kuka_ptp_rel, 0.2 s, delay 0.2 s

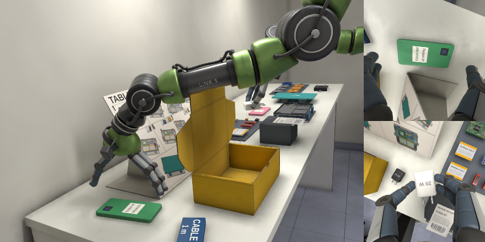R joints -3 -20 116 45 -88 65, 401 -111 961, 40 13 -91, 34 -94 1, 35, tips 0 -25 145, 12 27 147, -12 29 146. L joints 18 19 61 12 -41 157, 616 379 863, 0 4 -100, 100 4 0, 126, tips 0 92 135, 12 -91 136, -12 -91 136. Torso joints 786. Base. Camera 216 957 1200, 38 -89 -26, -93 -37 -8

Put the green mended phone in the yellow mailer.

R: GRIP(20.3)
L: PTP_REL {A1 0.01, A2 1.70, A3 -6.14, A4 1.81, A5 4.09, A6 -2.45}
